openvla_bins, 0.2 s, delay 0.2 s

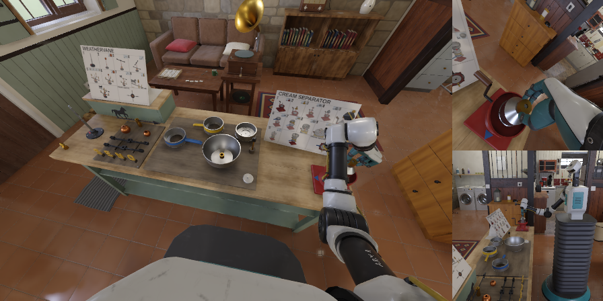R 534 47 645, 0 61 79, 100 4 -3, 25, tips 17 27 124, 24 68 126, 6 66 125, -10 42 56, -22 41 51. Base. Camera 733, -1 -62 -79

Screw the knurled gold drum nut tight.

128 128 128 128 130 131 25 128 127 128 128 128 128 128 128 128 127 129 127 128 129 128 128 128 128
